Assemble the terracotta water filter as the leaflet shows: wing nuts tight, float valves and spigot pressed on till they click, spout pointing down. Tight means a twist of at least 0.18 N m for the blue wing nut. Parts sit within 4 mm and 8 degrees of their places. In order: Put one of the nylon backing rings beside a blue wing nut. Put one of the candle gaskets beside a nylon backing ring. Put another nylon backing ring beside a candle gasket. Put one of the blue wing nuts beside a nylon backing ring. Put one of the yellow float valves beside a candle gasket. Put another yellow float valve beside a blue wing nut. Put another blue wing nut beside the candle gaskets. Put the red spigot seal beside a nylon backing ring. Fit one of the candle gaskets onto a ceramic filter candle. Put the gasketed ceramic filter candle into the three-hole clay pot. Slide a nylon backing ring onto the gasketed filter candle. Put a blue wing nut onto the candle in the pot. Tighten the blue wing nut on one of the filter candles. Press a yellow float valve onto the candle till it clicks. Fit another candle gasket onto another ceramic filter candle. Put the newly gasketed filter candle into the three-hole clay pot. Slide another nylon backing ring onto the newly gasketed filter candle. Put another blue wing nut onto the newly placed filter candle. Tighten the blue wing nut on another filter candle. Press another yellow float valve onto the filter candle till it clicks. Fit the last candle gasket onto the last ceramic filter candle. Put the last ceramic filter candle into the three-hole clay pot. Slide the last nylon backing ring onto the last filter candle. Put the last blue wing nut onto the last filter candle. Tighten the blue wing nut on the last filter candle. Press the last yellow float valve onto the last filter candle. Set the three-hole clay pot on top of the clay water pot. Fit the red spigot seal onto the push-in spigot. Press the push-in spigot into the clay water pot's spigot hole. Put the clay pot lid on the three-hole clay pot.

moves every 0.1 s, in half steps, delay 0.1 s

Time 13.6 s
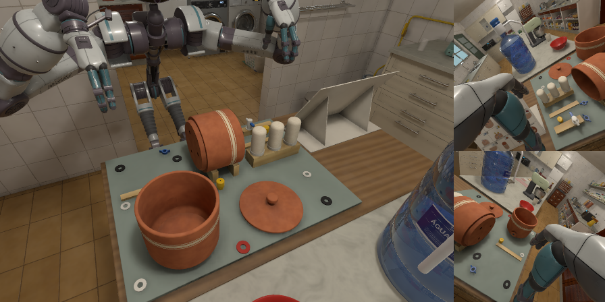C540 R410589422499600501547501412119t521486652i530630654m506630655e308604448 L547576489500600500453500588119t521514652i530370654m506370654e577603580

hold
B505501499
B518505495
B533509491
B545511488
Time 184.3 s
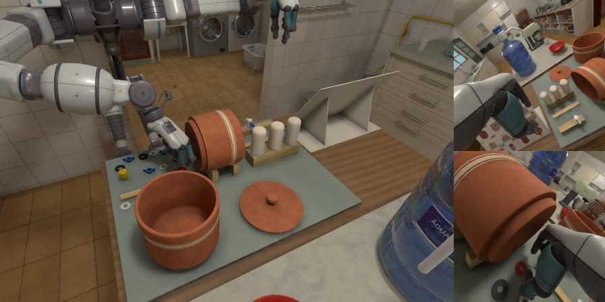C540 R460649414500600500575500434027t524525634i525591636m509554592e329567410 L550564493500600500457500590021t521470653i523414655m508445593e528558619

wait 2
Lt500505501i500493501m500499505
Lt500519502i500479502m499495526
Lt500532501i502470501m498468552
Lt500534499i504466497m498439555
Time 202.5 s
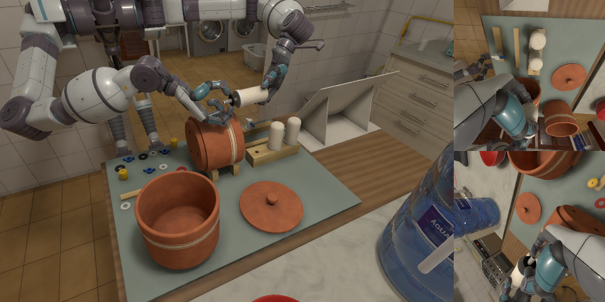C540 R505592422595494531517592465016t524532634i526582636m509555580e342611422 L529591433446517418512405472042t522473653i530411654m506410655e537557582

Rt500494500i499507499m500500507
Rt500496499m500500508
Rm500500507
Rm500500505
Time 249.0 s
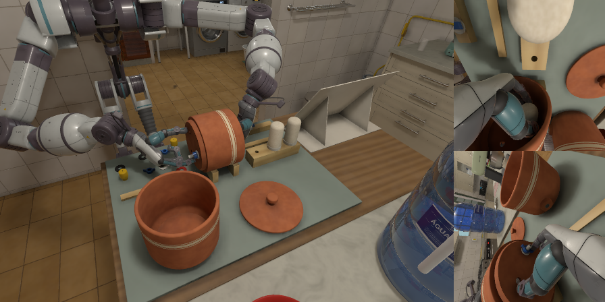C540 R467632417592502539530561427056t521508653i521614654m509555593e301641442 L502634419444517419512405472042t521473653i529412654m506411654e536567565

R493470514i499494501
R497468507i500492501
R501464498i501491501
R504468491i502492501
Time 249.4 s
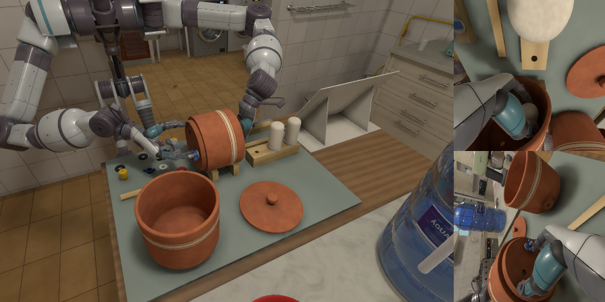C540 R466626419592502539530562427055t521508653i519611654m509555593e300641442 L502634419444517419512405472042t521473653i529412654m506411655e536567565

R504478491i502494500
R503492495 Lt502473493i500517496
Ri502497500
Ri502501500
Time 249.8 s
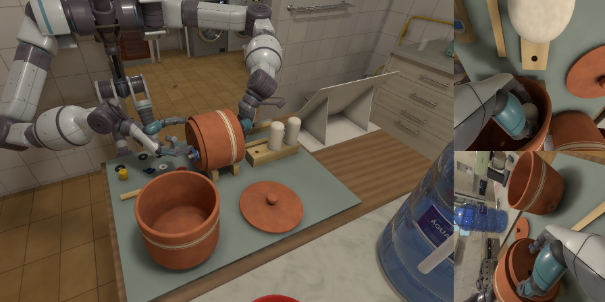C540 R467623418592502539530562427051t521508653i521603654m509555593e301639440 L502634419444517419512405472042t521473653i530412654m506410655e536567565

R501500498
R504496491i501503500
R508492484i501504500 Li499518496m500511497
R511492477i501505500e510484485
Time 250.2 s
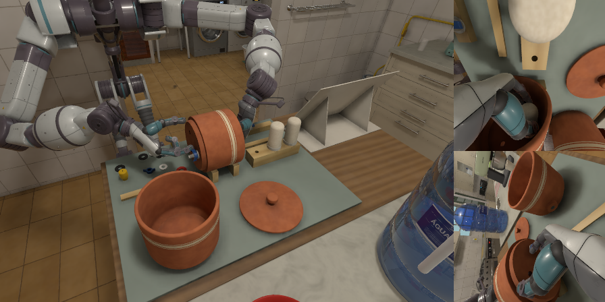C540 R467622417592501539530562427051t521508653i522603654m509555593e302639440 L502634419444517419512405472042t521473653i530411654m506410655e536567565

R511498477i501506500
R511502477
R510510478i500506500
R510512485i500507500
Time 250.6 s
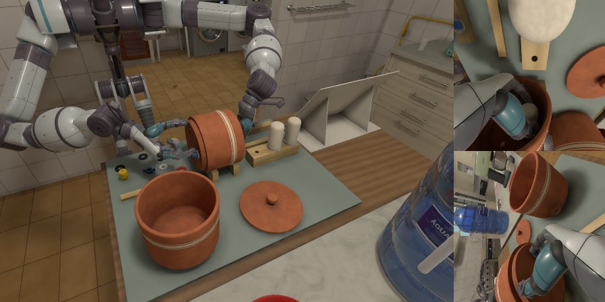C540 R469622413592501539530561427052t521508653i522605655m509555593e303637437 L502634419444517419512405472042t521473653i529411654m506410655e536567565

R507514490
R505514494i500509500
R504514495i499511500
R504516495i499512499
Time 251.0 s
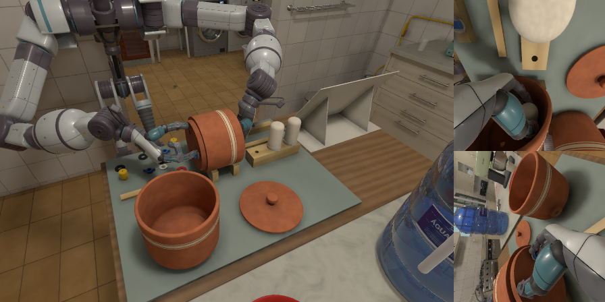C540 R470623411592501539530561427050t521508653i523602655m509555593e305637437 L502634419444517419512405472042t522473653i529411654m506410655e536567565

R504518495i499513499
R504520497i498514498 Lt502475493
R504520500i498516498
Ri497518498
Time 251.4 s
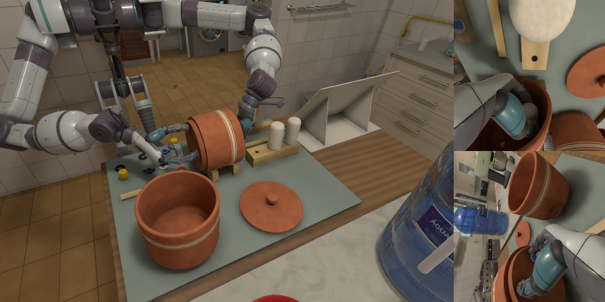C540 R470625410592501539530560426050t521508653i523602655m509555593e305637438 L502634419444517419512405472042t522472653i529411654m506410655e536567565

Ri497519498
R503514499i497519497
Ri496520497
hold
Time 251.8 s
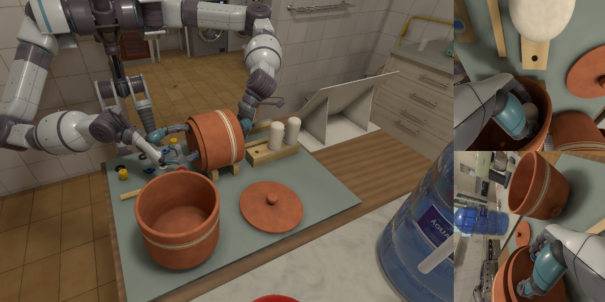C540 R470625410592501539531560426051t521508653i523604655m509555593e305638438 L502634419444517419512405472042t522472653i529411654m506410655e536567565

Ri496520497
Ri496520496
Ri495520496
R502512496i495520496 Lt501474494i500519495
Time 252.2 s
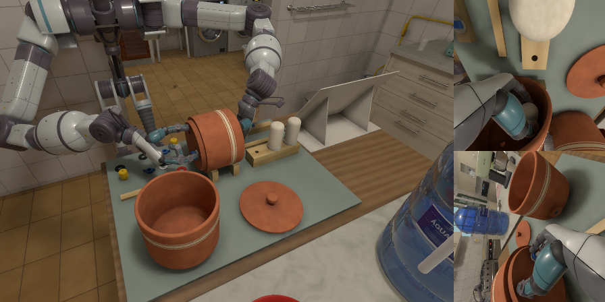C540 R470625411592501539531560426052t521508653i522607655m509555593e305638438 L502634419444517419512405472042t522473653i529411654m506410655e536567565

R497502496
R489494495
R473490487
R461490479499498506500t500503500i499501500e463470485
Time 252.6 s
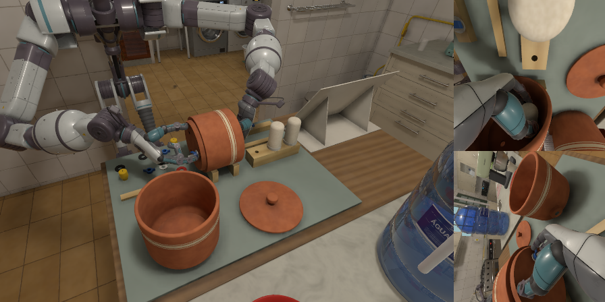C540 R469623410592501539531560426060t521508653i519621653m509555593e304637438 L502634419444517419512405472042t522473653i530411654m506410655e536567565

R465490477488494512500t500505499i502484503e467454471 Lt501476494i500518496
R475494477478488518500t501509493i503479501
R487504481475484521500t502511485i502484498
R494504484474482523500t503511481i502489491
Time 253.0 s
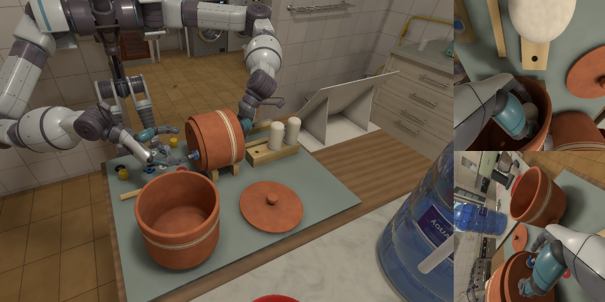C540 R463623405589513543529556422045t522515650i521606654m509555593e298630433 L502634419444517419512405472042t522472653i530411655m506410655e536568565

R498508486473484525500t502505488i503491487 Lt501477494i499518495
R497506488473484525500t501504493i503491484
R498508490474484523500t500502498i502494493
R498508490472482522500t500506498i499500503m500500499
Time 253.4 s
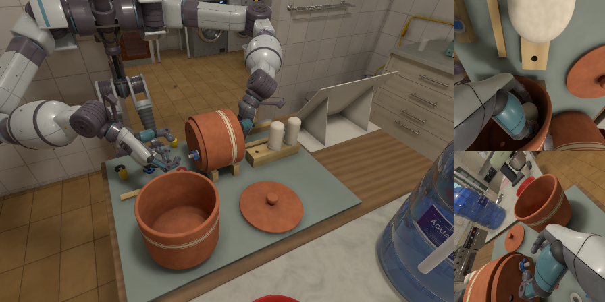C540 R462625403580536548531545416029t524524634i524593638m509555593e300620427 L502634419444517419512405472042t522472653i530411654m506410655e536568565

R500508491471482524500t500499500i500500498m499500500 Lt501475494i500519495m501512496
R500508491473484525500t499499501i500499498e520456476
R500510491473484525500t500498503i501498498m500500499e519456478 Lt501474493
R499510493474484523500t500503500i501496499m501499496e520460481 Li499520495
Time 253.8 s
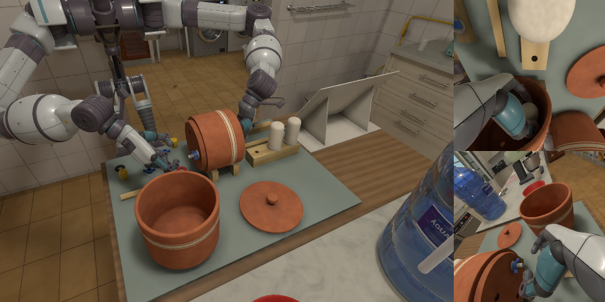C540 R461628401566557548535533412028t524525634i524592637m508555593e303612422 L502634419444517419512405472042t522472653i530411654m506410655e536568565

R501510494474484523500t501506499i501494498
R501512494472484522500m500500496
R501512494471484524500t500499499i500504498m500501503
R502512496473484525500i500502500
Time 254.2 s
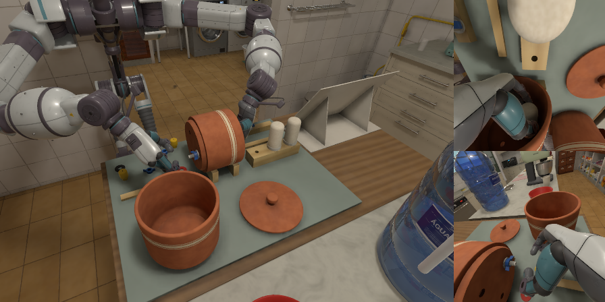C540 R460631399551575542541522411020t525530633i525586635m509554588e308605418 L502634419444517419512405472042t521472653i529411654m506410655e536567565

R502510496473484525500i500502500m500500504
R502512496474484523500
R502512496472484522500
R502512496472484522500e528466487
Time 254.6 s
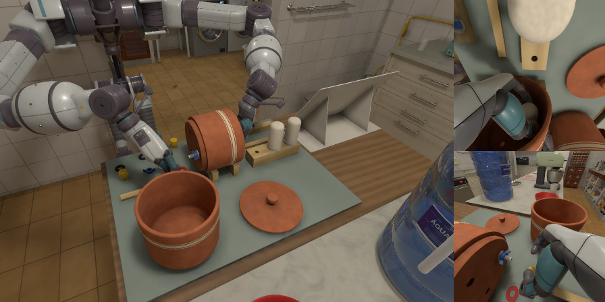C540 R460635398533589531548513413025t524527633i525589635m509554593e313599416 L502634419444517419512405472042t521472653i529411654m506410655e536567565

R502512496474484523500
R501514498473484525500
R503514499473482525500
R501516498474484523500
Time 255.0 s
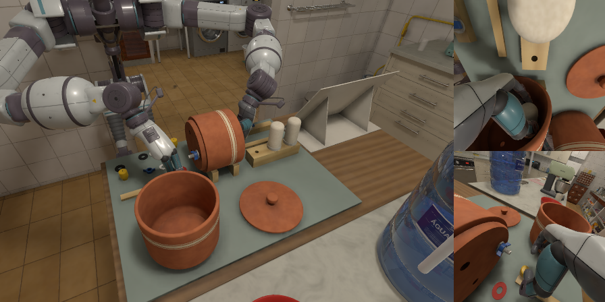C540 R459638396514598515557505418025t524527633i525589635m509554593e319593414 L502634419444517419512405472042t521472653i529411654m506410655e536568565

R501522498477486520500
R501530498482488516500
R500536500489492510500
R500536500494498504500e505506503
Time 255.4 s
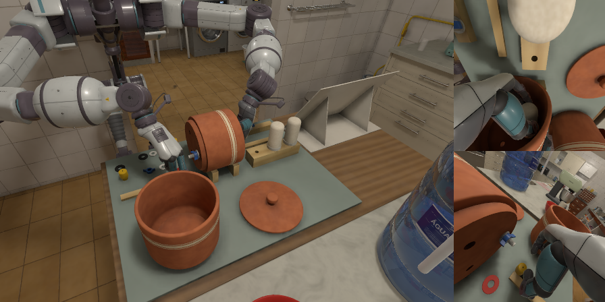C540 R459643395501600501564501424025t524527633i525589635m509554593e324590413 L502634419444517419512405472042t521472653i529411654m506410655e536567565

R499522502497500501500e502502501
R500506500
hold
hold
